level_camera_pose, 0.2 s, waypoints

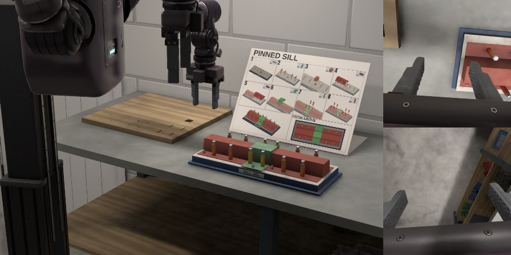R -25 312 1227, 0 100 0, 18 0 98, 110. L 39 594 1902, 1 100 1, 84 -1 -55, 60. Base. Camera 746, 0 33 94, 100 1 0
R494578557500600500518500598110 L510648725501600501584499445060 B500500500

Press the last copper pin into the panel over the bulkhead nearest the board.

L502649732500600500584500445060
